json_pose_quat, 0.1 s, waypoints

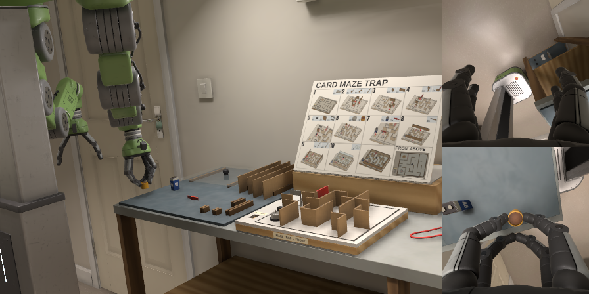R 410 202 56, -4 -16 -99, -97 25 0, 20, tips 18 -17 147, 18 19 147, -18 6 143, -18 -5 143. L 341 468 137, 0 0 -100, 83 -55 0, 126, tips 18 74 147, 18 -74 147, -18 -74 147, -18 74 147. Base. Camera -624 -1189 462, 71 68 -18, 68 -73 -10
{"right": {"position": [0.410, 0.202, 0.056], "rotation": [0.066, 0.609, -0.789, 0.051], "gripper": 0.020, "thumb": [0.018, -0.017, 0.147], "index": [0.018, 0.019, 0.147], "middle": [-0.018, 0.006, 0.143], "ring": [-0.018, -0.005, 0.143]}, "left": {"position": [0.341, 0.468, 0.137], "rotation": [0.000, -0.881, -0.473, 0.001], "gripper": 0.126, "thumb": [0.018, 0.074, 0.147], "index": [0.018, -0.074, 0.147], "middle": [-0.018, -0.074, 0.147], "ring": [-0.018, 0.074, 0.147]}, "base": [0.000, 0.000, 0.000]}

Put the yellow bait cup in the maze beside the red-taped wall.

{"right": {"position": [0.418, 0.165, 0.108], "rotation": [0.069, 0.610, -0.788, 0.048], "gripper": 0.005, "thumb": [0.018, -0.002, 0.140], "index": [0.018, -0.005, 0.137], "middle": [-0.018, -0.003, 0.138], "ring": [-0.018, 0.004, 0.139]}, "left": {"rotation": [0.001, -0.881, -0.473, 0.001]}, "base": [0.001, 0.000, 0.000]}
